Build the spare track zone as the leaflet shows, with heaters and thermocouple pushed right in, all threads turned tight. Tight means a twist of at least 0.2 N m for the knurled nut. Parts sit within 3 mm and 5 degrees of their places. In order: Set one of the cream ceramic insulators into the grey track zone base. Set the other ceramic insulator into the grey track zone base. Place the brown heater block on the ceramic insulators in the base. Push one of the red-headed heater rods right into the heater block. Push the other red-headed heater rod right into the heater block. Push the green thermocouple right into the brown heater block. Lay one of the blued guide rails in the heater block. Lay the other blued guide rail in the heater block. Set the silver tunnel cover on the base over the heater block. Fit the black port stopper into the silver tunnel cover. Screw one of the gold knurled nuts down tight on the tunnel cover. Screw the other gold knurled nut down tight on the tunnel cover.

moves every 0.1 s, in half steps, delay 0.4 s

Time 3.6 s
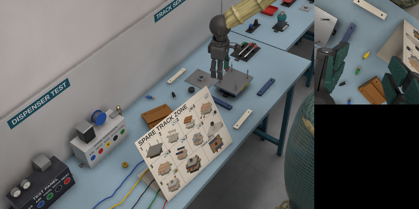C544 R540784584500600500453500412064e646670587

R548580491500436500500e510546551
R548578491501436498500e508546547
R548578491501436498500e507546544
R546578490500438500500e504546541
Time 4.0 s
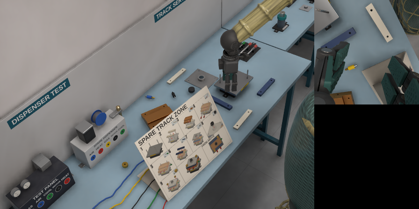C544 R552803582500600500506500400064e650679600

R542570490500444500500e504542537
R536560492500450500500
R527544494500462500500
R518528495500476500500
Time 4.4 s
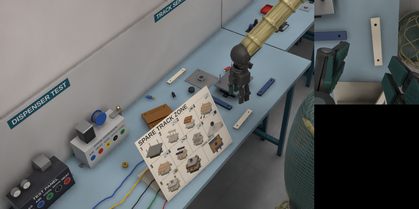C544 R562821580500600500552500414064e652689610

R508512497
R503504499
R500500500500500500500
hold
